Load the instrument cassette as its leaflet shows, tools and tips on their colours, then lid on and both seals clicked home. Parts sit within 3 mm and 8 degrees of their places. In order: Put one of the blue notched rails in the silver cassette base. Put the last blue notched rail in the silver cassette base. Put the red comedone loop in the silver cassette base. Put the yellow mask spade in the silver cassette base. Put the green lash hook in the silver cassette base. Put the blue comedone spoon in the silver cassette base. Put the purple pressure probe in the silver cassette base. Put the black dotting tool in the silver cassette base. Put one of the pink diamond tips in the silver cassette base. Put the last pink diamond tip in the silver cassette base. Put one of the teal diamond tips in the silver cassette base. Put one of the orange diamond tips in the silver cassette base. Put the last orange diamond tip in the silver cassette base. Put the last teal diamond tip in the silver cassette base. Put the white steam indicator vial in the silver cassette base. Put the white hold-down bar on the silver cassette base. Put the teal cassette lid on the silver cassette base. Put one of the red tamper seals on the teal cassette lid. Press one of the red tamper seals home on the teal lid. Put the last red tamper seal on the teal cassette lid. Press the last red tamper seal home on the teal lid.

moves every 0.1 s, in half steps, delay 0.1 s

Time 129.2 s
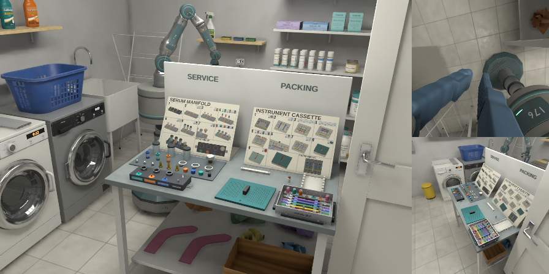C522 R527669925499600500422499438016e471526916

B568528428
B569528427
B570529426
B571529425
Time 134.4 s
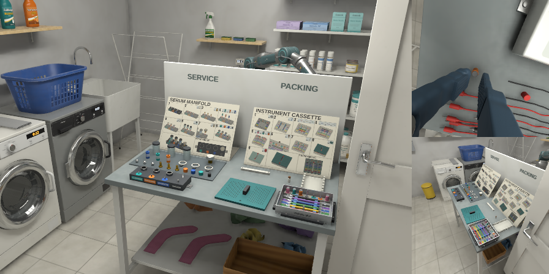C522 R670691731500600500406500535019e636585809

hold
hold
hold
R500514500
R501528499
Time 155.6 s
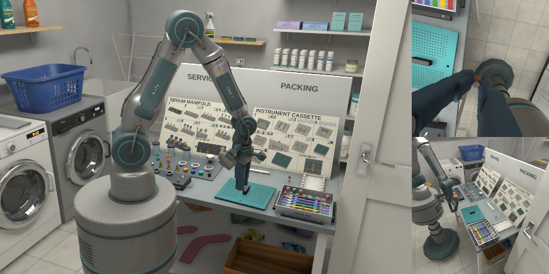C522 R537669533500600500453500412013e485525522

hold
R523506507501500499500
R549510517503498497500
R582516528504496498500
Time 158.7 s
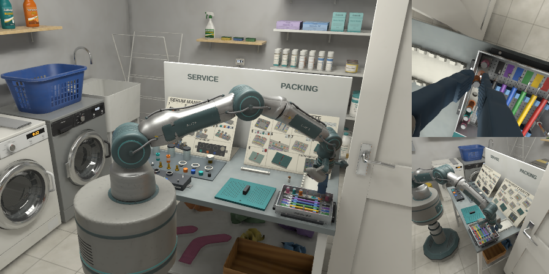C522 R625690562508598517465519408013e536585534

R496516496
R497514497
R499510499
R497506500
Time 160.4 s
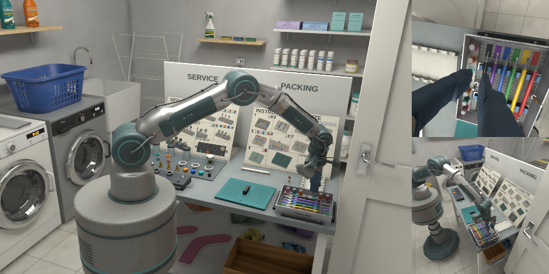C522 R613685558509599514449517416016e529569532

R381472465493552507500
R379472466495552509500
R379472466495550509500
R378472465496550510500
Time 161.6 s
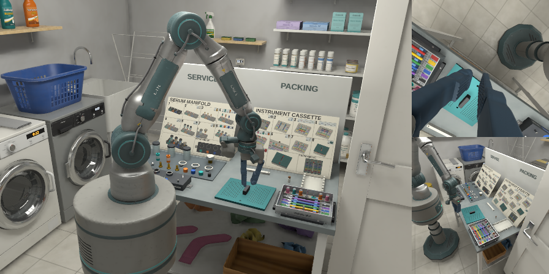C522 R541668538502600500400502505016e487526525

hold
R499502499
R499500499
hold
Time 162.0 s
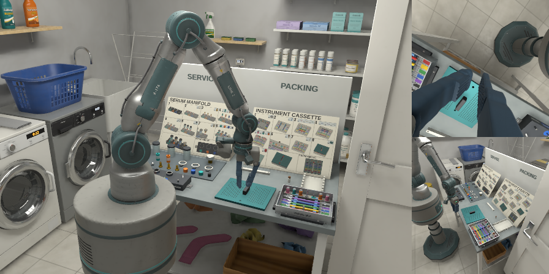C522 R538669537500600500401500510016e486526524

hold
B499501499
B496503494
B491507486
B485512478
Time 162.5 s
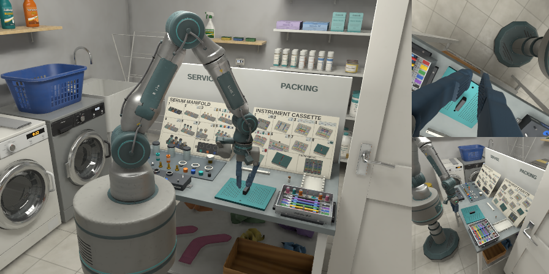C522 R538669537500600499401500511016e485526524

B480516470
B476519463
B472523457
B467527450
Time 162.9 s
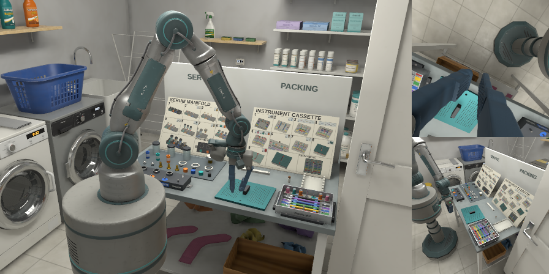C522 R530669528500600500402500519016e476526520

B463530444
B460533438
B457537433
B454540429
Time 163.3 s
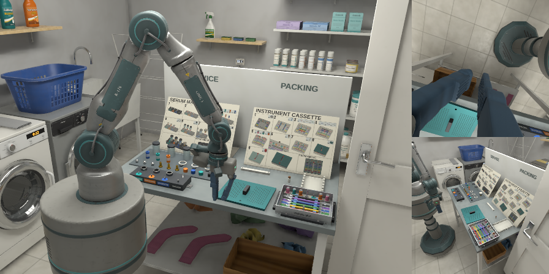C522 R512669512500600500406500535016e458526513

B451542425
B450544421
B448545418
B447546417
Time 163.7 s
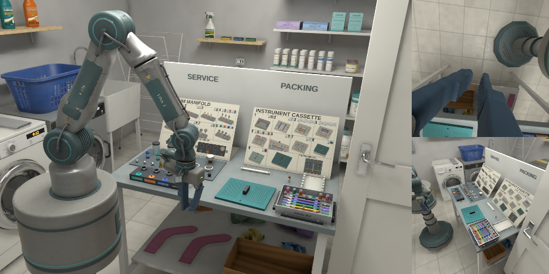C522 R484669497500600500416500555016e432526509

B446547415
B446548415
B446548415
B446547415
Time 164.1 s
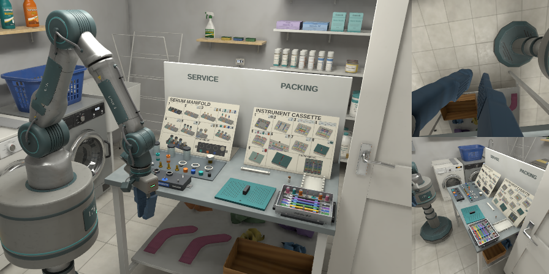C522 R449669487500600500432500574016e402526512

B447546417
B448545419
B450544422
B452542425
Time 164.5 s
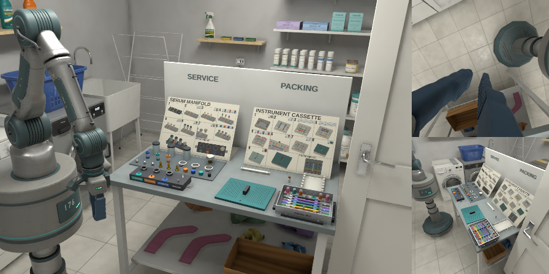C522 R414669486500600500453500588016e374526522

B455539430
B457536434
B461533439
B464530445
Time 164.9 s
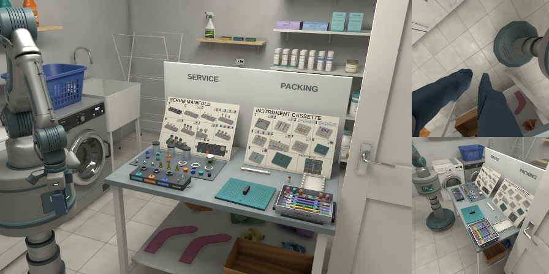C522 R384669492500600500472500596016e352526536

B468526452
B472522458
B477518465
B482515472
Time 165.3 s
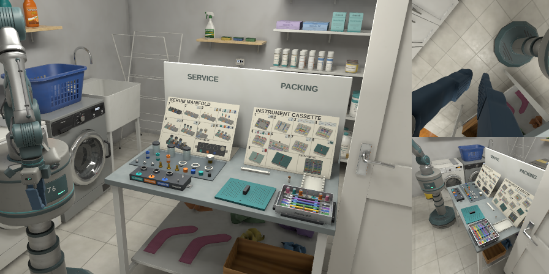C522 R364669500500600500487500599016e339526548

B487511480
B491507487
hold
hold
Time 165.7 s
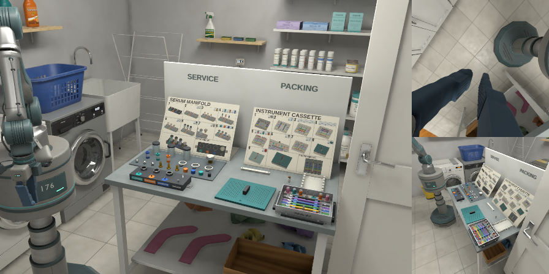C522 R356669505500600500493500600016e334526554

hold
hold
hold
B500501500
B498503499
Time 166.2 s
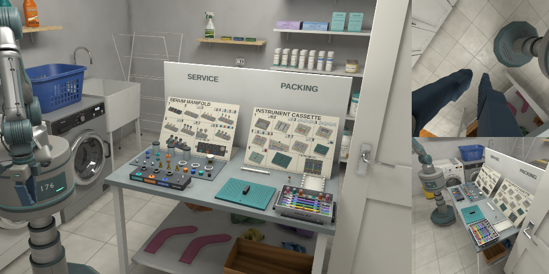C522 R356669505499600500493500600016e334526554

B496505498
B494508498
B493512498
B491515497
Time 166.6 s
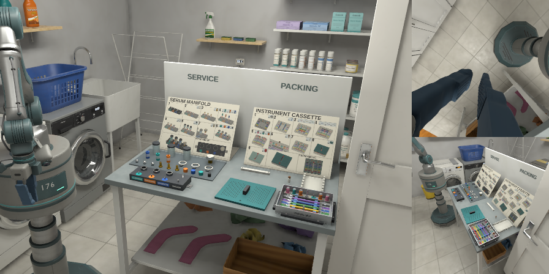C522 R355669507499600500494500600016e334526557

B489518495
B487521495
B485523494
B483526494
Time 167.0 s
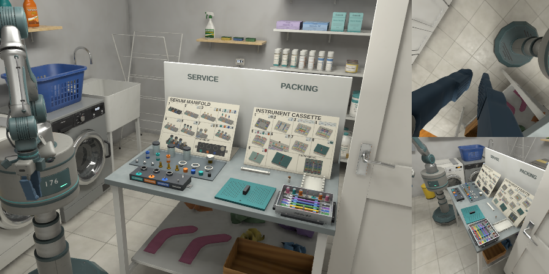C522 R356669515499600500495500600016e335526565

B482529493
B480532492
B479535491
B477537491
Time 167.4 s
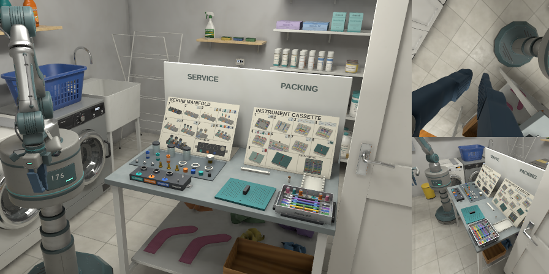C522 R356669529499600500497500600016e336526579

B475540491
B474542490
B473544489
B471546488
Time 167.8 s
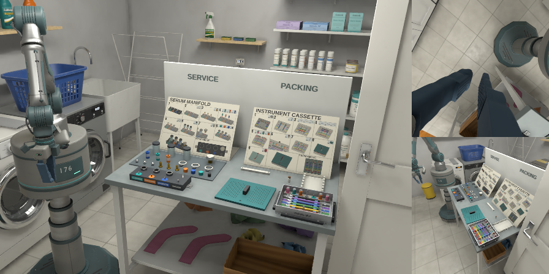C522 R357669547500600500500500600016e338526598

B469549488
B468551488
B468553488
B467555487
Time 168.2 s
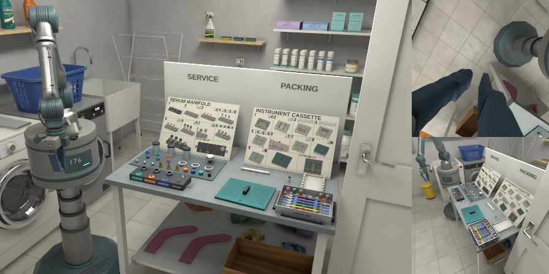C522 R358669569500600500503500600016e342526621

B465556486
B464558486
B463559486
B463561485
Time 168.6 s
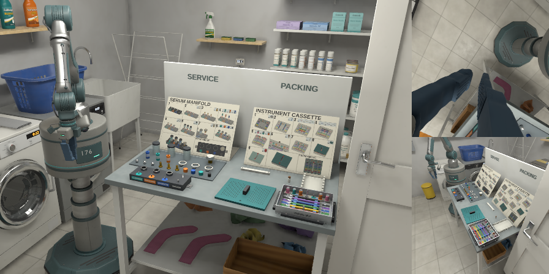C522 R361669595500600500507500600016e347526647

B462562485
B461563485
B460564485
B460565484
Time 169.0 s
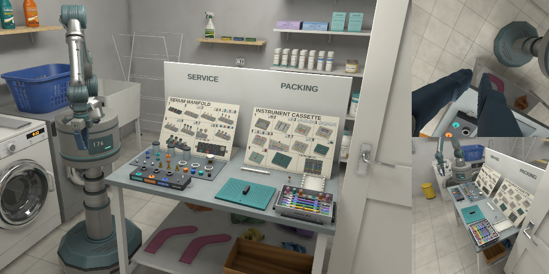C522 R365669624500600500512500599016e353526676

B460565484
B460566484
B460566484
B459567484
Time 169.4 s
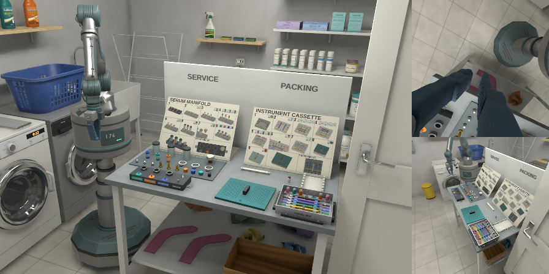C522 R371669653500600500517500599016e362526706

B459567484
B459566484
B459566484
B459566484
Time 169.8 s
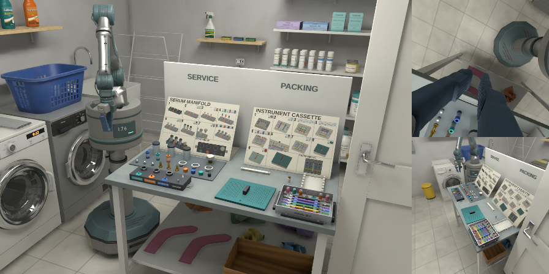C522 R379669683500600500521500598016e372526737

B460566484
B460565484
B461564484
B461563485
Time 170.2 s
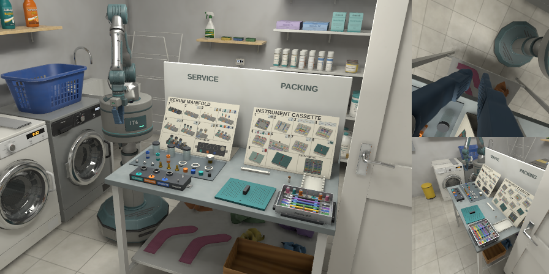C522 R387669713500600500526500597016e383526766

B462562485
B462561485
B463560486
B464558486
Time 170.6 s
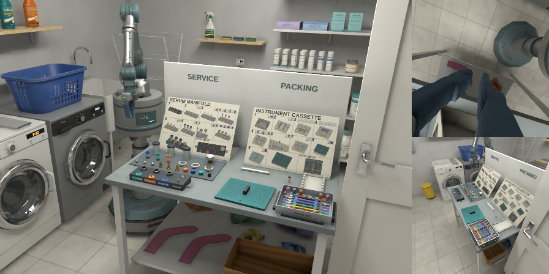C522 R397669740500600500530500595016e395526794

B465557486
B466555487
B467553487
B468551487
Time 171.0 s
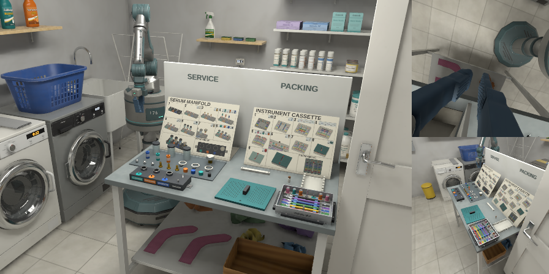C522 R407669765500600500534500594016e407526818

B469550488
B471548489
B472545489
B474542490
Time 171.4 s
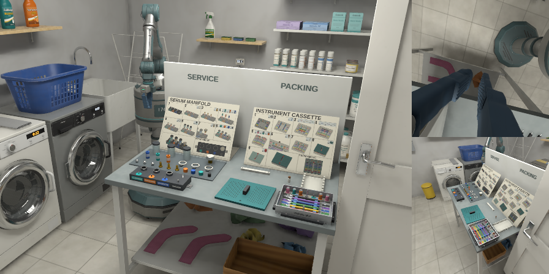C522 R416669786500600500537500593016e418526840

B475540490
B476538491
B478536491
B480533492
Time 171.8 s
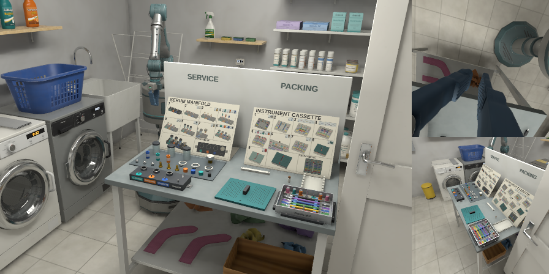C522 R424669803500600500540500592016e428526857

B481530493
B483527494
B485524494
B487521495
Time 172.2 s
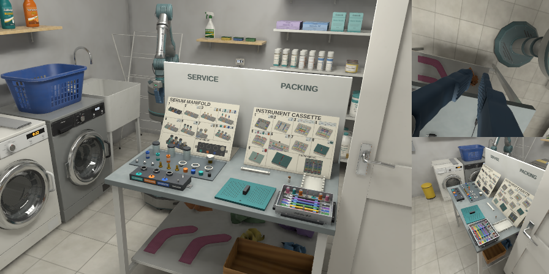C522 R431669816500600500542500591016e436526869

B488519495
B490516496
B492512497
B494509498
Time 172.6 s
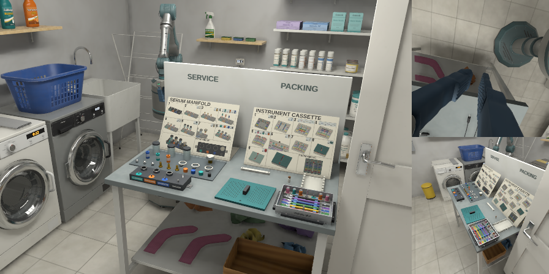C522 R435669824500600500543500590016e441526877

B496507498
hold
hold
hold
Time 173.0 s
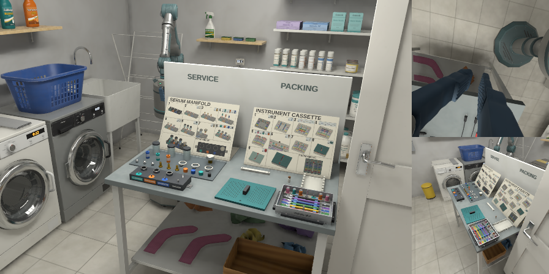C522 R437669826500600500544500590016e443526880

hold
hold
B500501500
B501504499
B503508498
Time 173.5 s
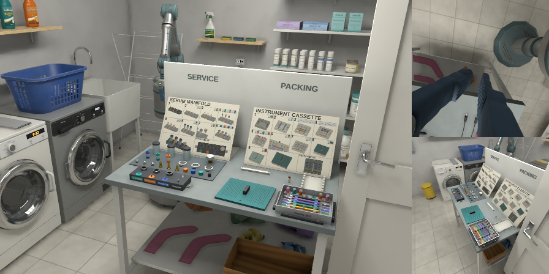C522 R437669826500600500544500590016e443526880

B505513497
B507517496
B508521495
B510525493
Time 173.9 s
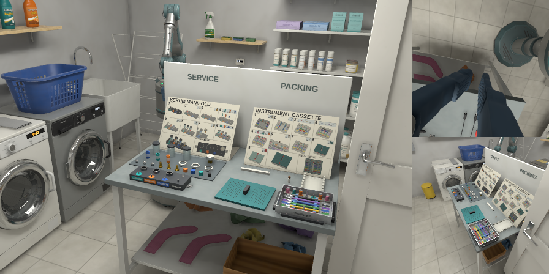C522 R441669826500600500545500589016e448526880

B511530492
B513534492
B514538491
B516541490
